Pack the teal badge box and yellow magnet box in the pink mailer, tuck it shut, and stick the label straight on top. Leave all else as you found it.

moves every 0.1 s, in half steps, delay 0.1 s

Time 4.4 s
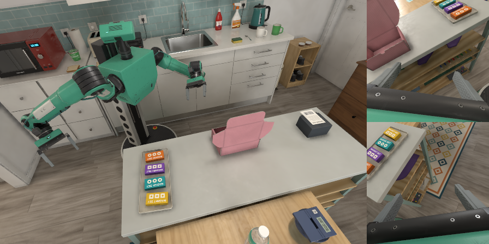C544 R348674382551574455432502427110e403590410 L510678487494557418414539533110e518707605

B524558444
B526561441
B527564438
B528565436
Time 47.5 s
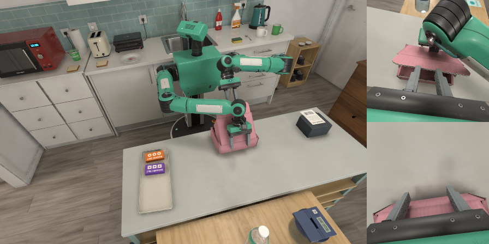C544 R559698400508593464402500479076e469656453 L556658443515569430402500478030e636640504

L498536508
L497540510
L498548506496500499500
L500552500490500497500
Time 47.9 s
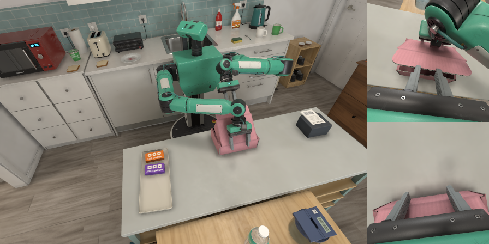C544 R559698400508593463402500479077e469656453 L555664446515569429402499478030e637643503

L500556492487500496500
R500500506500498500500 L501554488485500496500
R500500506496498499500 L503550482483500495500
R500500506492498498500 L504542476481500495500e505526497
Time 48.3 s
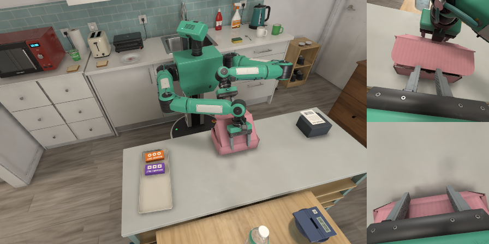C544 R559698399508593464402500480076e469656453 L556675446517562423402500478030e638649502

R499502504488498497500 L506534471483500495500e504520499
R499502502484498498500 L507530467485500496500
R499502502482500497500 L507526469488500497500
R499500502483500495500 L505520474490500497500
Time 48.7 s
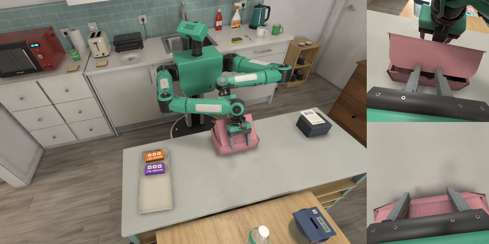C544 R559697399509590458402500479076e467656453 L557683440518551416402500479030e638653501

R499500502479498494500 L505516481
R500498500476498496500 L503518488
R500498500474498495500 L501518496498500501500
R499498502475498493500 L498516499
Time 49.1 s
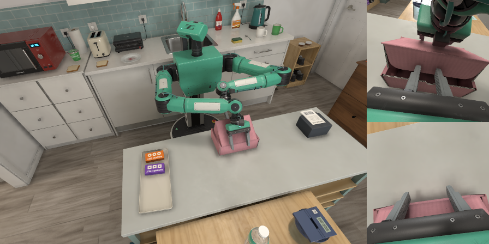C544 R559697399512584446402500479076e464656452 L558688437519548414402501479030e638657501

R499500502477500494500 L500510500
R499500502480500497500
R499502502488498499500
hold
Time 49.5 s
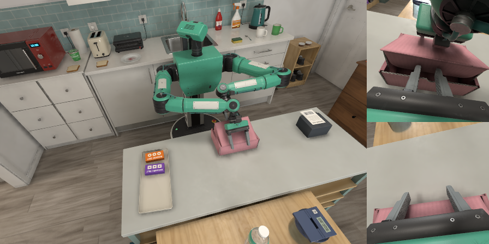C544 R559696398514574434402500479076e461656452 L558690437518547414402500479030e639659501

hold
R499504504494500498500 L511484536501500496500
R499502504488500497500 L528472572500502492500e533478530
R499500504482500497500 L558476568501508482500e554474554
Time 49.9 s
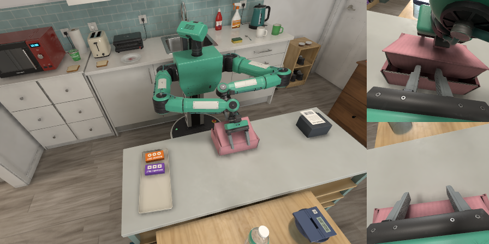C544 R559695398515572433402500479076e461656452 L558689439519547414402501479030e640658502

R499500502476498496500 L583488544502512471500e572478576
R499500502471498494500 L598496529503514466500e582484593
R498498501469500493500 L601496524504516464500e581488605
R498498501469500493500 L601496524503516466500e571496611
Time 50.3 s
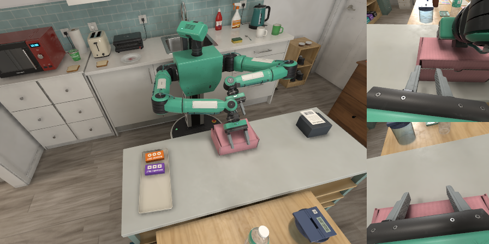C544 R559695399517560422402501479076e458656452 L575686450520545413403519487030e654653517

R499498502469500493500 L599498525503516466500e567502618
R499500504472500494500 L599498525501514465500e558510620
R497494503478498496460 L599496523501514465500e552514626
R495470505490494499460 L600496521503516466500e541520630
